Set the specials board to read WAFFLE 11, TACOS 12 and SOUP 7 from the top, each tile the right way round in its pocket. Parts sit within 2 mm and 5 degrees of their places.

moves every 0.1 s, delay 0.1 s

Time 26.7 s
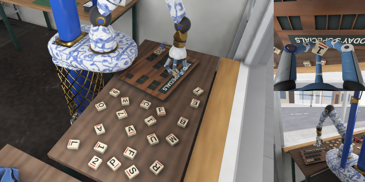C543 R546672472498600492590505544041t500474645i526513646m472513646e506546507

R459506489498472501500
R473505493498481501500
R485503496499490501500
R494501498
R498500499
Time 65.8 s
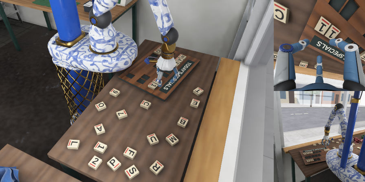C543 R532673452500600502555499583063t500461647i534520646m466520646e495543480

R475500441499499500500
R474501441500499500500
R474501442499498500500
R475502442
R475502442499499500500
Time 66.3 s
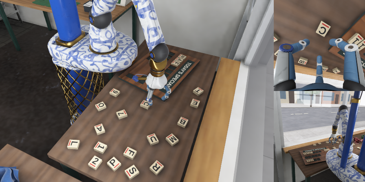C543 R518673421500600501552499585063t500461647i534520646m466520646e488547464

R475503442499499500500
R475503442499498500500e490520472
R475504441e490523471
R475505441499499500500e489525470
R474505442499499500500e487528470
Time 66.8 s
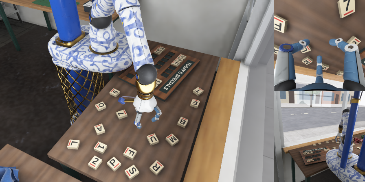C543 R505675390500600501550499586063t500461647i534520646m466520646e482558448

R475505443499498499500e487531472
R478505450e488531475
R482504459498499500500e490527480
R488502471
R493501482
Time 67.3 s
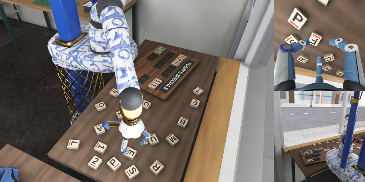C543 R493677364500600501548499588063t500461647i534520646m466520646e476574433

R497500492
hold
R501500500
hold
R500502500t500503500i498499500m502498500
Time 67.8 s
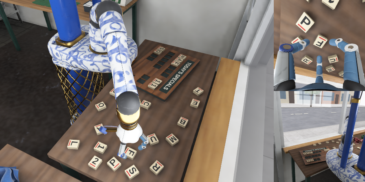C543 R492678361500600500548500588063t500461647i534520646m466520646e475577431

R498509499500499500500i497498500m503498500
R496517497t500506499i493496499m507496499
R496519498t500501500i499500500m501500500
R498517499t500503500i499499500m501499500
R500512500t500504500i497498500m503498500
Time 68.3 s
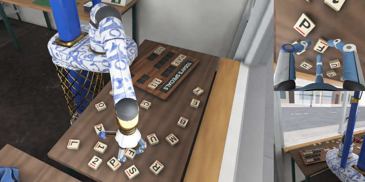C543 R490684360500600500547500588053t500465646i530517646m470517646e474581429

R500508500t500505500
R500504500t500505500i496498500m504498500
Rt500505500i501501500m499500500
Rt500502499i497499499m504498499
Rt500503498i494497498m507497498
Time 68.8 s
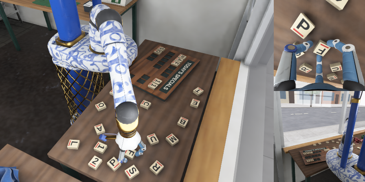C543 R491687360500600500547500588046t500472646i528516646m472516646e474583428

Ri493496498
Rt500503499i492496498m507497498
R500495500
R500489500
R501483504
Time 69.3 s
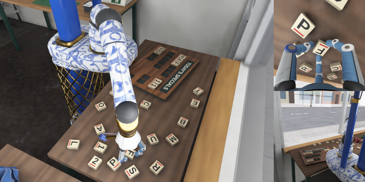C543 R491686360500600500547500588040t500476645i527513646m473513646e474583429

R504480511
R509478522500501500500
R514478533
R520482545499501500500
R523489555499502500500
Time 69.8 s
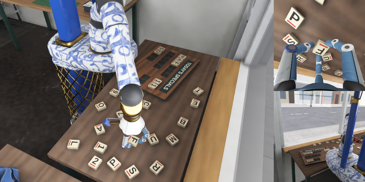C543 R495676371500600499548501587040t500476645i527513646m473513646e476570435

R525494560499502500500
R525495560499502500500
R526496561499502499500e516474536
R526496562500502499500
R525497561500502500500
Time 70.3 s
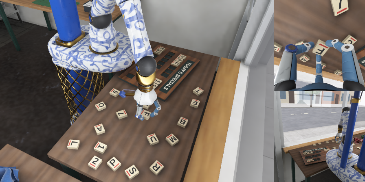C543 R508673402501600495552503586040t500476645i527513646m473513646e482552453

R526497561500502500500
R526498561499502500500
R526499561499502500500
R525500561499502500500
R525500561
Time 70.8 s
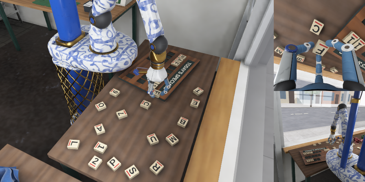C543 R522672434502600493555505583040t500476645i527513646m473513646e489544472

R526501560499502500500
R526502560499502500500
R526503560499502500500
R525503560499502500500e514501538
R525503561499502499500e514503539
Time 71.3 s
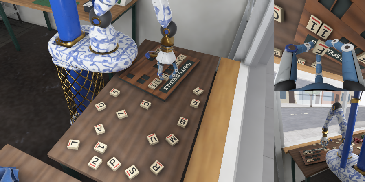C543 R536673466501599490558507581040t500476645i527513646m473513646e496541491

R526504561499502499500e513505538
R523504555e511507534
R520503548500501500500e508507529
R515502535500501500500
R510502523500501500500
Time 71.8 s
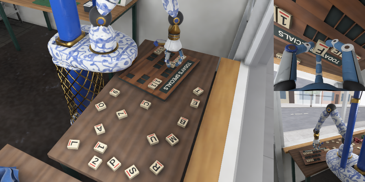C543 R548675494502599488560509579040t500476645i527513646m473513646e503544511

R505501512
R502500505
hold
hold
hold
hold
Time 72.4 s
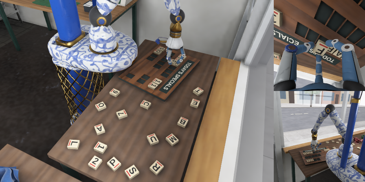C543 R550675499501599488561509579040t500476645i527513646m473513646e504546514

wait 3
R499511500500500499500
R499521500501500499500
R500520499501500499500
R501512499
R500506501
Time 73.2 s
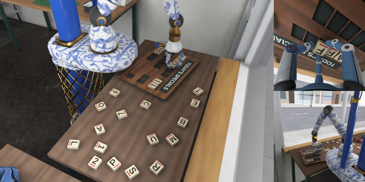C543 R550681499502599489561508579040t500476645i527513646m473513646e508549514

hold
R499501503
R499500504501500500500
R499501503505500501500
R500502500508500501500
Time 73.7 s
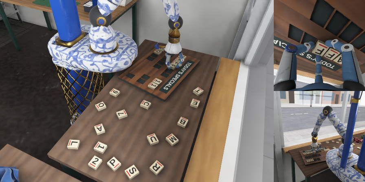C543 R550683500503599489561507579040t500476645i525512645m472512646e509550514

R500503498509500501500t500496501i499502500m506501499
R500503498507499501500t500490502i505505501m500504500
R500502498t500486502i509508502m495506501
Ri509508501m494507501
Ri509507501m494508501
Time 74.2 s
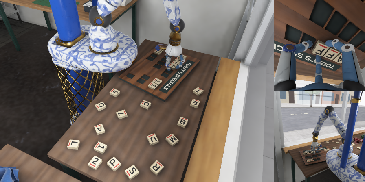C543 R550684499501600501560499580048t500467646i527514645m471513646e510550504

Ri508506501m494508501
Rt500499500i507505501
Rm495505501
Ri505504502
hold
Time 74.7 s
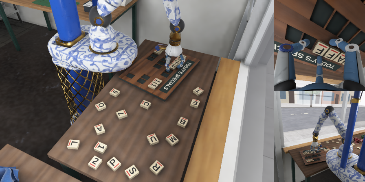C543 R550684499501600501560498580063t500461647i534520646m466520646e510550503

Ri504502502m497503502
R500499500
R500494500500501500500m498501501
R498487498500500500500i501500501m499500501
R494481493i497498499m502497499
R487480485500498500500
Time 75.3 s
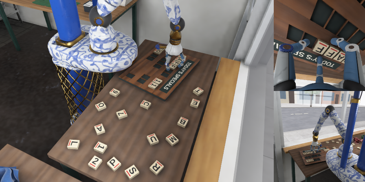C543 R550681499501600501560498580068t500461647i538522648m463523648e508548503

R478485474500497500500i497498499
R469490463500495501500
R461493455500494501500m501499500
R456495450500494500500
R454497448500494500500
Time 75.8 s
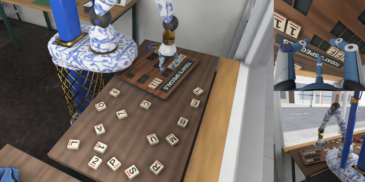C543 R537674484501600501555498584063t500461647i535520647m465520647e497541494

R454497447499494501500
R454497447499494501500
R454498448499493501500
R454499448499493501500e478500478
R454499448499494501500e479501478
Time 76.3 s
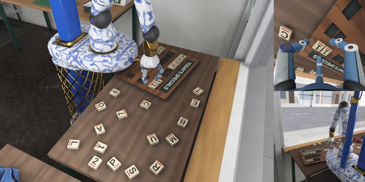C543 R512673457501600501545498589063t500461647i534520647m466520647e482538479

R454499448500494500500e478503476
R454500447500493500500e477505475
R453501447499493501500e477507474
R453501448499493501500e476509474
R453502449499494500500e476511474
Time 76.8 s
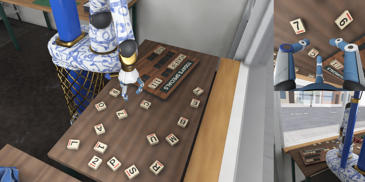C543 R487673429501600502533498594063t500461647i534520647m466520647e470540466

R453503448499494500500
R452503448499493501500
R452504449499493501500e465519474
R453504449499494500500e454522474
R453504449498494500500e449526476
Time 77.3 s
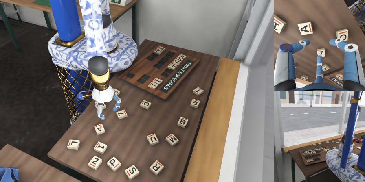C543 R462674402500600502522498598063t500461647i534520647m466520647e455548451

R452505448498493500500e450531478
R455505451499494500500e455534481
R461504458499495500500e463533485
R470503467498496500500e472528489
R480502478499497500500e484519493
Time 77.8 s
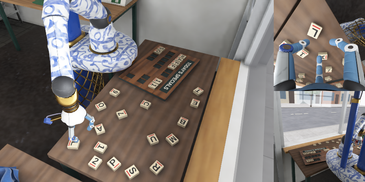C543 R438676377501600501511499599063t500461647i534520647m466520647e430564440

R489501486499498501500e493511495
hold
hold
hold
R500500500
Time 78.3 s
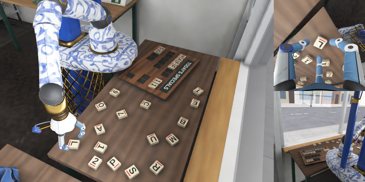C543 R432677371500600500508500600063t500461647i534520647m466520647e426570438

hold
R501508499
R503517498500499500500e493513495
R503521498
R500519500t500502500i498499500m501499500
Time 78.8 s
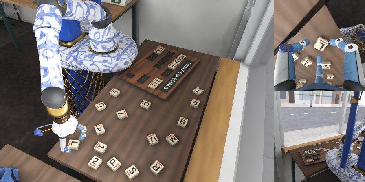C543 R433682370500600500507500600063t500461647i534520647m466520647e425572437

R500514501t500507500i493496500m506496500
R500509500t500512500i489494500m510494500
R500505500t500502500i498499500m502499500
Rt500505499i493496498m507496498
Rt500504498i493496497m507496497
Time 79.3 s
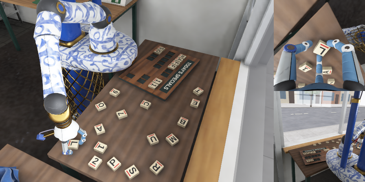C543 R433687370500600500507500600049t500469647i528516647m471516647e424577435

Rt500506498m508496497
Ri493497498m507497498
hold
R500498500
R500492500
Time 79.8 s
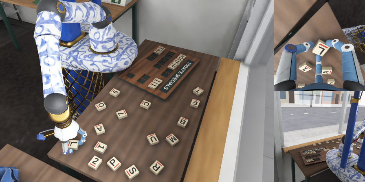C543 R433687370500600500507500600041t500474645i527513646m473513646e424577435

R502486502
R506481506500501499500
R512478512500502499500
R521477523499503500500
R530480532499504500500
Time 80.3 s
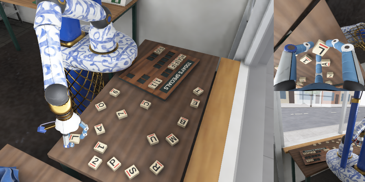C543 R436679374500600500509500600041t500474645i527513646m473513646e425570438

R537486541500506499500
R542493546500507499500
R544496549500507499500
R545496549500506499500
R545496549500506499500
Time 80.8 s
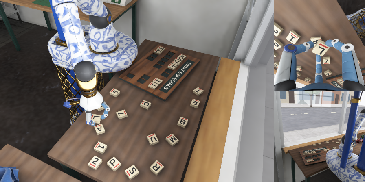C543 R457673396501600497520503598041t500474645i527513646m473513646e435553449

R545496549499507499500
R545497549499507499500
R544498549500507499500
R544499549500507499500
R544499548500507499500
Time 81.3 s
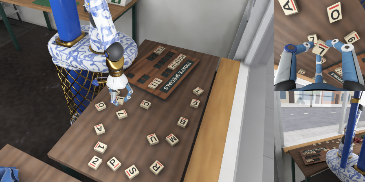C543 R480672422502600495532505595041t500474645i527513646m473513646e452542460

R545499548500506499500
R545500548499506499500
R545501549499507499500
R545502549499507499500
R544502549500507499500
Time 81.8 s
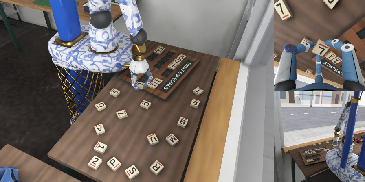C543 R504672447502600492543506590041t500474645i527513646m473513646e470537472

R545503549500506499500
R545503548499506499500
R545504548499507499500
R545504549499507499500
R542504547499506499500
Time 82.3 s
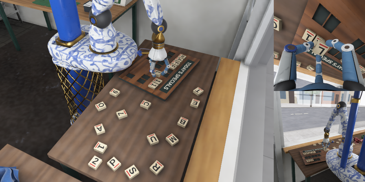C543 R528673473502599489554508584041t500474645i527513646m473513646e488538484

R536503541499505500500
R529502533500505500500
R521502522
R512501513500501499500
R505500506500501499500
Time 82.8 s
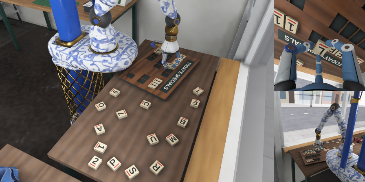C543 R544675490501599488560509579041t500474645i527513646m473513646e500543493

hold
hold
hold
R500500500
hold
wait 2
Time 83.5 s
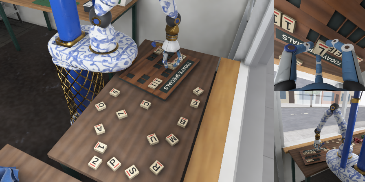C543 R544675491502599488561509579041t500474645i527513646m473513646e501543494

R500512500501498500500
R500522500
R500521500501498500500
R500513500501499500500
R499506500
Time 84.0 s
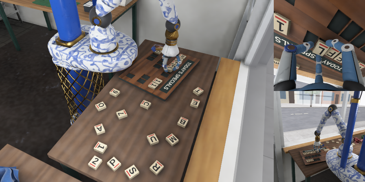C543 R544682491502599489559508580041t500474645i527513646m473513646e506547494

R500502501
R499500503
R499500504501500500500
R500502502505500501500
R500503500508500501500
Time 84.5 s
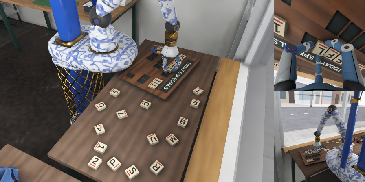C543 R544683492502600491559506581041t500474645i526512646m472512646e507548494

R500503498508500501500t500497501i498501500m504501500
R500503498507500501500t500491502i504505501m499505501
R500502498t500487502i508507501m495507501
Ri508507501m494508501
Ri507506500m493508501
